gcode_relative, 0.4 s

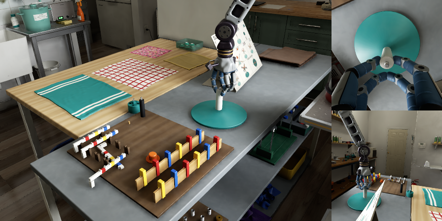R 649 177 973, -1 0 -100, 96 -29 -1, 21, tips 19 -18 146, 18 19 147, -18 5 142, -18 -5 142. Base. Camera 78 1132 1499, 60 -63 -49, -74 -67 -4

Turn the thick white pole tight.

G91 G1 X-10.3 Y10.5 Z-0.9 A-0.5 B-0.5 C-48.5 S5.8
